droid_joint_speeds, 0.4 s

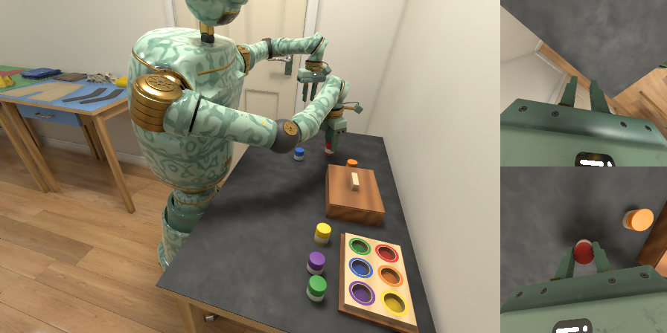R joints 79 -21 -66 61 89 -122 82, 501 174 856, 14 8 -99, 51 -86 0, 33. L joints 96 88 -72 127 139 -123 23, 375 396 949, -1 0 -100, -86 -51 1, 24. Torso joints 229. Base. Camera 464 -676 1298, -26 79 -56, 95 32 1

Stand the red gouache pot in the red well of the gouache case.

[0.19, 0.19, 0.10, 0.28, 0.42, -0.36, 0.37, 0.74, 0.00, 0.00, 0.00, 0.00, 0.00, 0.00, 0.00, 0.78, 0.000, 0.000, 0.000, 0.000]
